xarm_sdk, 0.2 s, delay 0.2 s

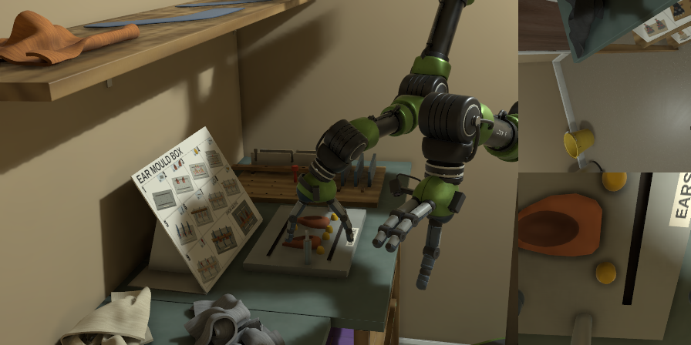R 609 5 67, -2 2 -100, -91 41 3, 125, tips 0 -71 147, 12 72 147, -12 71 147. L 683 498 233, 66 30 -69, -63 -29 -72, 126, tips 0 75 145, 12 -74 147, -12 -74 147. Base. Camera 1176 1286 690, -30 -90 -31, -94 33 -5
right.set_servo_cartesian([609.4, 5.5, 67.2, 178.3, 0.3, -114.5])
right.set_gripper_position(845)
right.move_thumb(0.0, -70.9, 146.8)
right.move_index(11.5, 72.0, 147.3)
right.move_middle(-11.5, 71.3, 147.4)
left.set_servo_cartesian([683.0, 497.9, 233.4, -133.8, 0.0, -65.1])
left.set_gripper_position(850)
left.move_thumb(0.0, 75.2, 145.4)
left.move_index(11.5, -74.1, 146.5)
left.move_middle(-11.5, -74.1, 146.5)
base.move(0.0, 0.0, 0.0)

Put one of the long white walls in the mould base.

right.set_servo_cartesian([608.4, 3.1, 78.4, 178.3, 0.2, -114.8])
right.set_gripper_position(762)
right.move_thumb(0.0, -64.3, 146.0)
right.move_index(11.5, 63.1, 146.9)
right.move_middle(-11.5, 62.9, 146.8)
left.set_servo_cartesian([682.9, 497.8, 233.4, -133.8, 0.0, -65.1])
